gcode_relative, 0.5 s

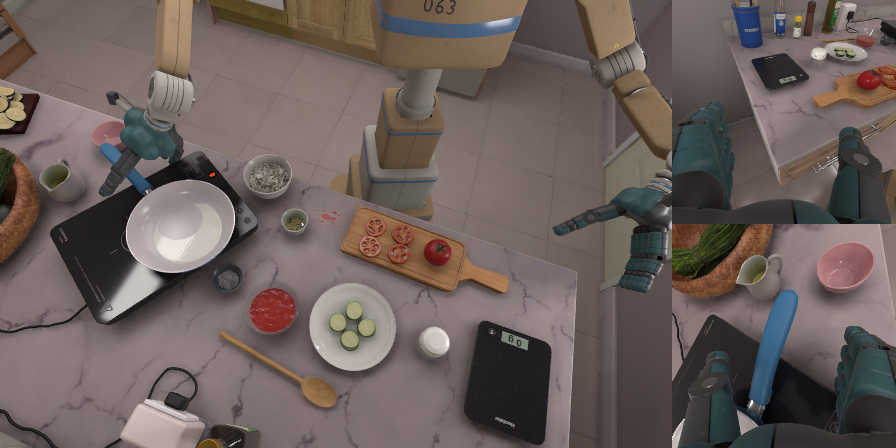R 302 -777 107, 6 -57 -82, -87 38 -32, 156, tips 0 -97 180, 43 95 183, 14 95 183, -14 95 183, -43 95 183. L 579 325 109, 57 -64 -52, -74 -67 3, 156, tips 0 97 180, 43 -93 183, 14 -93 183, -14 -93 183, -43 -93 183. Camera 897 -348 879, -47 7 -88, 6 100 5

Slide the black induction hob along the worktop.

T1 G91 G1 X1.4 Y13.2 Z0.8 A-0.1 B0.0 C-0.7 S156.4
T1 M100 (little) 0.0 -1.2 1.1
T2 G91 G1 X-0.1 Y0.1 Z-0.5
